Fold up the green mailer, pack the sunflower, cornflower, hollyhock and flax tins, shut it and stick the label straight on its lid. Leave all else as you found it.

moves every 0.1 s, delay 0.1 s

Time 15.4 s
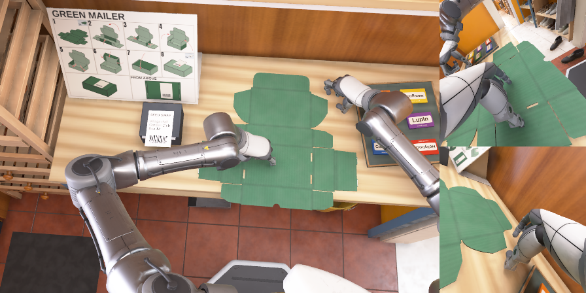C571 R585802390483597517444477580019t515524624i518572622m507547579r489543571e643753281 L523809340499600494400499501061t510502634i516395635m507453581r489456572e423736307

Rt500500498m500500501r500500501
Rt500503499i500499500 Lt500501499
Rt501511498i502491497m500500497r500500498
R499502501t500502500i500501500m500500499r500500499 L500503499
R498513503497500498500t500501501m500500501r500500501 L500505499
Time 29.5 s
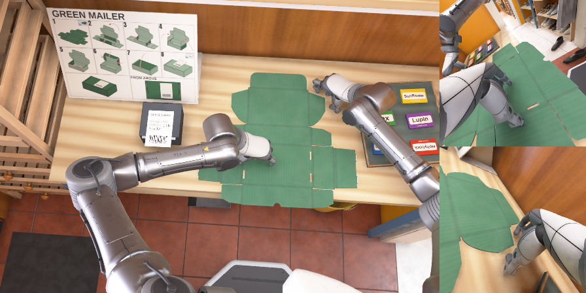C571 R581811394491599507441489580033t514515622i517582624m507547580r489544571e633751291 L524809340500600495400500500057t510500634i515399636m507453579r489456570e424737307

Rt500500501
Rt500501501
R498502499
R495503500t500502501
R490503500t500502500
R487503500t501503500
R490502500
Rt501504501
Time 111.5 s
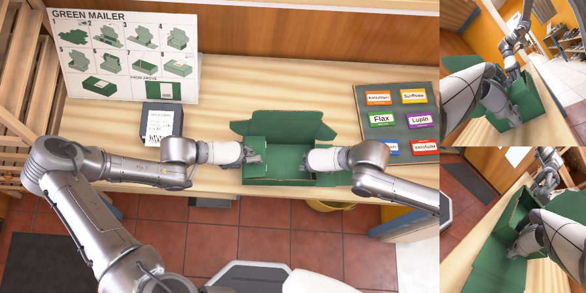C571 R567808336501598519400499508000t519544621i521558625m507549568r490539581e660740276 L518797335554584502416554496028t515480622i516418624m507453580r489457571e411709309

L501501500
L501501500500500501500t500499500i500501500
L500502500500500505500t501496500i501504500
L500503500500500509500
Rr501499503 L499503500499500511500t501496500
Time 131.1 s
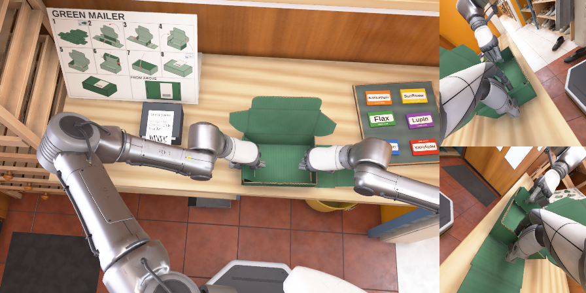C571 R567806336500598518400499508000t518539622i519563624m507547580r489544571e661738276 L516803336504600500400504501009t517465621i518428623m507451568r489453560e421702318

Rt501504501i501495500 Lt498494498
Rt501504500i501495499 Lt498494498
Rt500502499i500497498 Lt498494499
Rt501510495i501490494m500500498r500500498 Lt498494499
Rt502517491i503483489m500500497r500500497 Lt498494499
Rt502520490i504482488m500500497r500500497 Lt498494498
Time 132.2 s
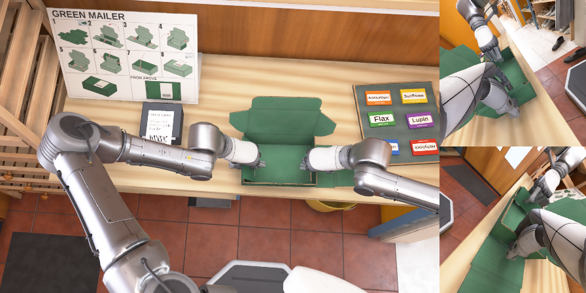C571 R567806336500598518400499508000t518543621i520557623m507547574r489544566e661738276 L516804336504600500400504501009t517465621i518428623m507451568r489453560e421702318

Rt502520491m500500497r500501497 Lt498494499
Rt502520491m500500497r500501497 Lt498494499
Rt502519491m500500497 Lt497494498
Rt502519491m500501498r500501498 Lt497494498
Rm500501498r499498504 Lt497494498
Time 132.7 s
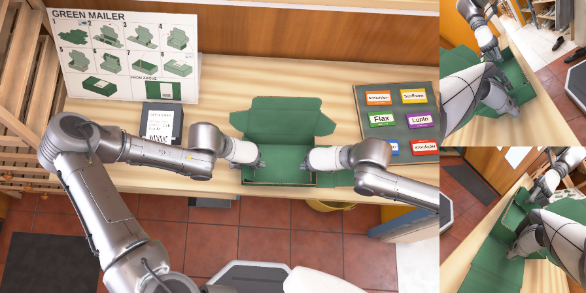C571 R567806336500598518400499508000t518543622i520557623m507547569r489545561e661738276 L516804336504600500400504501009t517465621i518428623m507451568r489453560e421702318

Rr499499506 Lt497494499
Lt497494499
Rr500499505 Lt497494499
Rr500498503 Lt497494498
Rr500498503 Lt497494498
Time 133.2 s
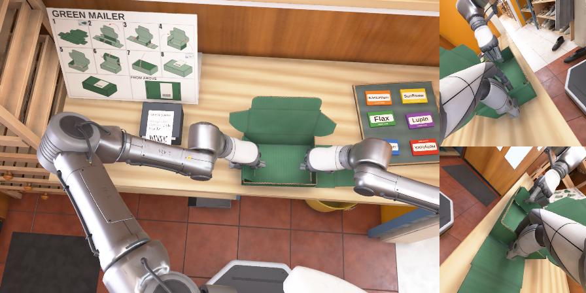C571 R567806336501598518400499508000t518543622i520557623m507548568r489543568e661738276 L516804336504600500400504501009t517465621i518428623m507451568r489453560e421702318

Rr500498502 Lt497494498
Lt497494499
Lt497494499
Lt497494499
Lt497494498
Lt497494498
Lt497494498
Lt497494499
R500501499 Lt497494499
R500502500 Lt497494499
R500502500 Lt497494499
R500502500 Lt497494498
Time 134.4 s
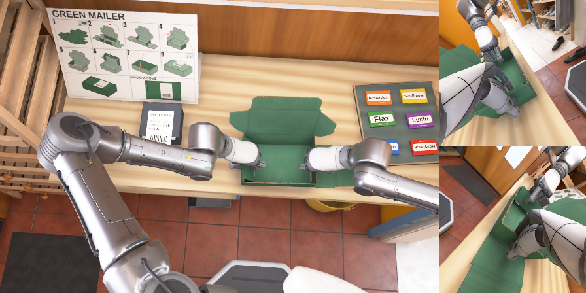C571 R567806336500598518400499508000t518543622i520557623m507548568r489541571e661738276 L516804336504600500400504501009t517465621i518428623m507451568r489453560e421702318

R500502500 Lt497494498
R500502500 Lt497494498
R500502500 Lt497494499
R500502500 Lt497494499
R500502500 Lt497494499
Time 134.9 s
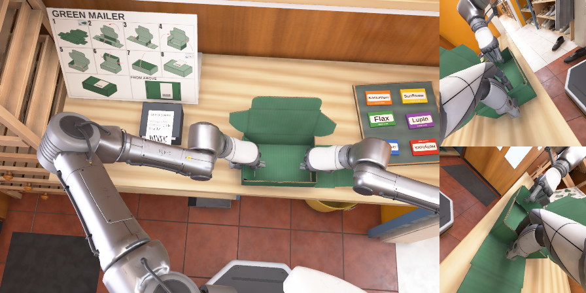C571 R567807336500598518400499508000t518543622i520557623m507548568r489541571e660738276 L516804336504600500400504501009t517465621i518428623m507451568r489453560e421702318

Lt497494499
Lt497494498
Lt497494498
Rr500498503 Lt497494498
Rr499500506 Lt497494499
Rr499501507 Lt497494499
Rr499502507 Lt497494499
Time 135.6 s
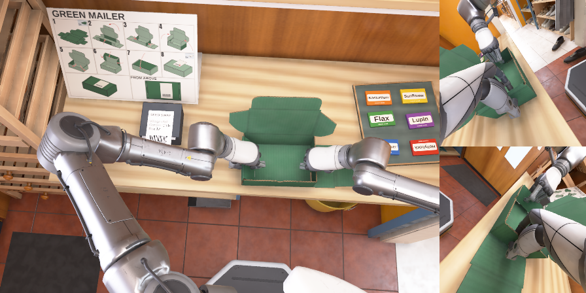C571 R567807336500598518400499508000t518543622i520557623m507548568r488539573e660738277 L516804336504600500400504501009t517465621i518428623m507451568r489453560e421702318

Rr500502508 Lt497494499
Rr500502508 Lt497495498
Lt497495498
Lt497495499
R501503501499500499500 Lt497495499
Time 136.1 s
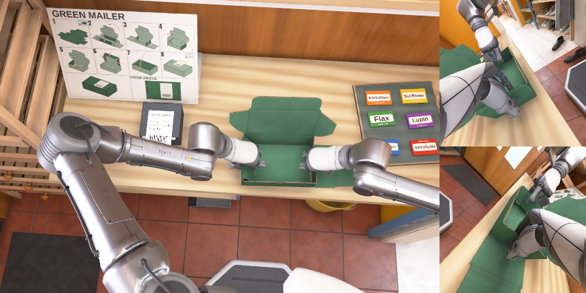C571 R567807336500598518400499508000t518543622i520557623m507548568r488541580e660738276 L516804336503600500400503501009t517465621i518428623m507451568r489453560e421702319

Lt497495499
R501504501 Lt497494499
Lt497494499
Lt497494499
Rr500501505 Lt497495499
Rr500501506 Lt497495499
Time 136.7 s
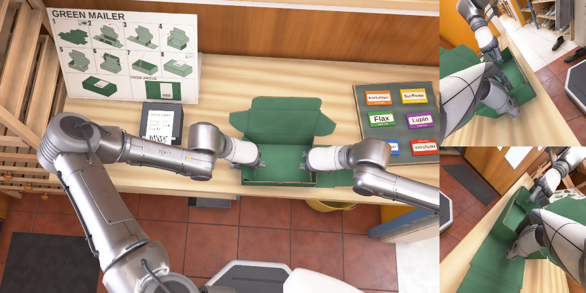C571 R567807336500598519400499508000t518543622i520557623m507548568r488542581e660738276 L516804336503600500400503501009t517465621i518428623m507451568r489453560e421702319

Rr500502506 Lt497495499
Rr500503507 Lt497495499
Rr500503507 Lt497495499
Lt497495499
Ri502489494r500500505 Lt497495499
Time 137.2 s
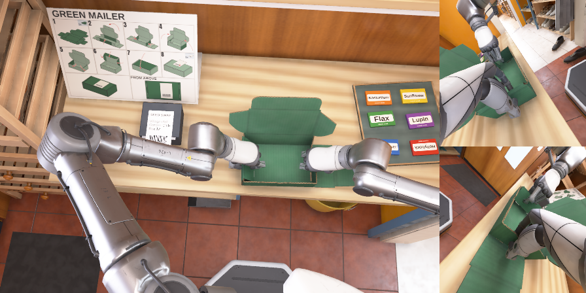C571 R566806336500598519400499508000t518543622i520557623m507548568r488543586e660738276 L516804336503600500400503501009t517465621i518428623m507451568r489453560e421702319

Lt497495499
Lt497495499
Lt497495499
Lt497495499
Lt497495499
Lt497495499
Lt497496499i501507498
L501501499500499501500t499498499i500503499
L502500499500498501500t500501500i500499500
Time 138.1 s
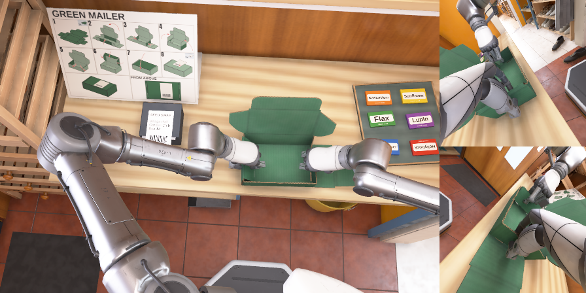C571 R566806336500598519400498508000t519544622i520558623m507548568r488542587e660738276 L516804336503600500400503501009t517465621i518428623m507451568r489453560e421702319

L502500499500498501500
Rr500498502 L503499500500498502500t500501500i500498500
Rr501495500 L504498499500497502500i500498500
Rr501495499 L504498499500497501500t500502500i500498500
Rr501495499 Li500498500
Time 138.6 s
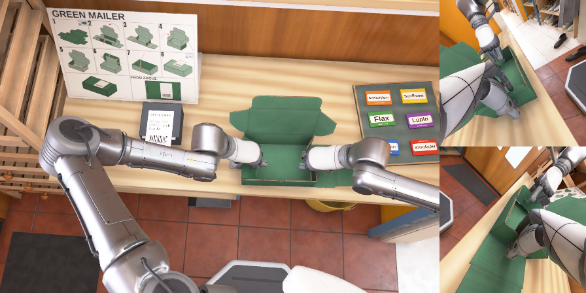C571 R567807337501598518400499508000t519544622i520558623m507548568r488540590e660738277 L517803336500600500400500496014t517469621i518426623m507451568r489453560e420705318

Ri502491495r501497502
Rr500500504
Rr499504505 Lt500498499
hold
Rr499504499 Lt500497499i499500500
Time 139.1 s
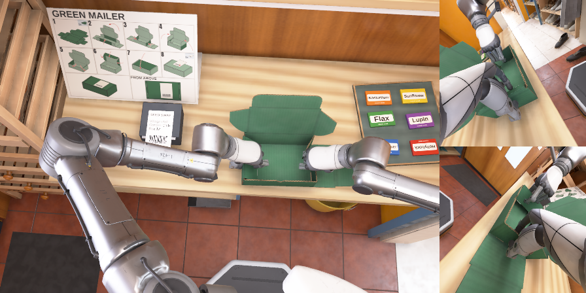C571 R567807337501598517400499508000t519546621i520559623m507548568r488539594e660738277 L517803336500600500400500496016t516470621i518424623m507451568r489453560e420706317

L501499498
Ri501491496r500501497 L501499497
Rr501500497 Lt501497499
Rr501499497 Li500501500
Rr502498498 Lt501496499
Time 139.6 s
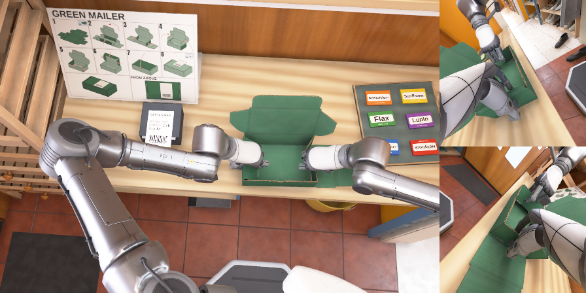C571 R567807337501598517400499508000t519546621i521560624m507548568r488541591e660738277 L517803335500600500400500496016t516470621i517423623m507451568r489453560e420707317

Li500502500
R500500498501500500500
R501499497504500500500
R501498496506500500500r498501504 L500499499500500501500t501496500
R501498496506500499500
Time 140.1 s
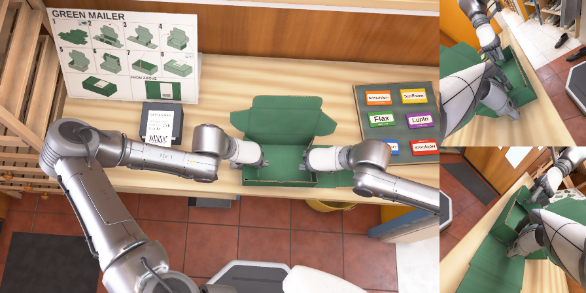C571 R567807336500598521400499508000t519546621i521560624m507548568r490539589e660739276 L517803335500600500400500496015t517469621i517423623m507451568r489453560e420707317

R501498497506500499500r498501502 Li501503500
R501497497507500500500
R501497497506500500500r500500499
Lt501497499
Li500503499
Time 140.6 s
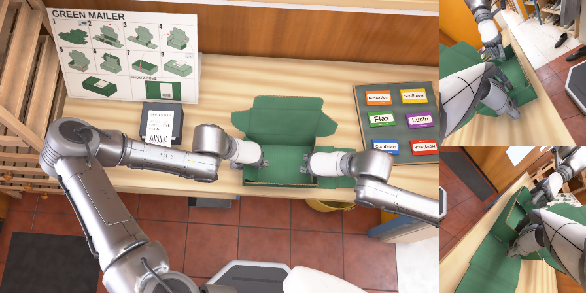C571 R568806335501595530400499508000t519546621i521560624m507548568r487540592e662742270 L517803335500600500400500496014t517468622i518424624m507451568r489453560e420706317

R500500500
hold
Lt501497498
Rr502497492 Li501504498
hold
hold
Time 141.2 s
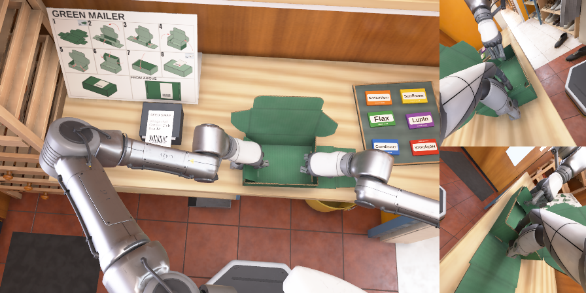C571 R568806335501595531400499508000t519546621i521560624m507548568r488539587e662742270 L517803335500600500400500496014t517468621i518424623m507451568r489453560e420706317

Li500504499
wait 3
Lt500498499
hold
hold
Rr500498492 Lt501497500
hold
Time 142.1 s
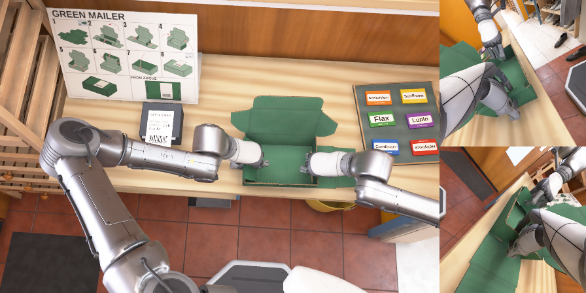C571 R568806335501595531400499508000t519546621i521560624m507548568r490537584e662742270 L517803335500600500400500496015t517469621i517425623m507451568r489453560e420706317

Rr500498492
Rr500499492 Li501503500
Rr500499493
Rr500500494
Rr500502496
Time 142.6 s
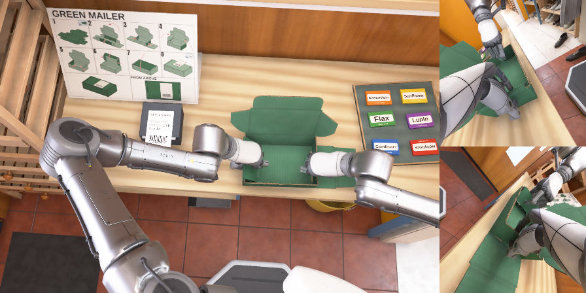C571 R568806335501595531400499508000t519546621i521560624m507548568r490535571e662742270 L517803336500600500400500496014t517469621i518425623m507451568r489453560e420706317

hold
hold
Rr499500507
Rr499500507
Rr500500507
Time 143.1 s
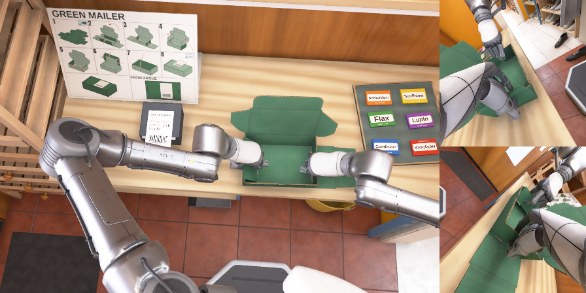C571 R568806335501595531400499508000t519546621i521560624m507548568r489536570e662742270 L517803336500600500400500496014t517469621i518425623m507451568r489453560e420706317

Rr500499505
Li500502499
Rr500498503
hold
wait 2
R500501499498500500500
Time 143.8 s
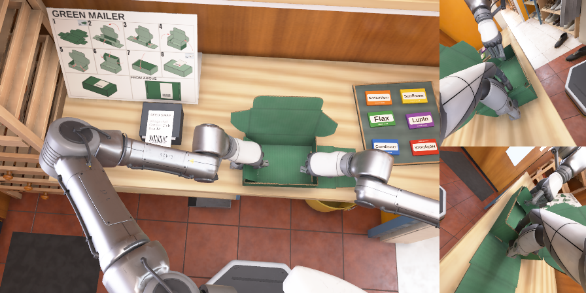C571 R568806335501595531400499508000t519546621i521560624m507548568r489534578e662742270 L517803335500600500400500496014t517468621i517425623m507451568r489453560e420706317

R500502499496501500500 Lt500498499
R500502500495501500500
R500501500494501500500 Li500502500
R500501500495500500500
R500502500496500500500
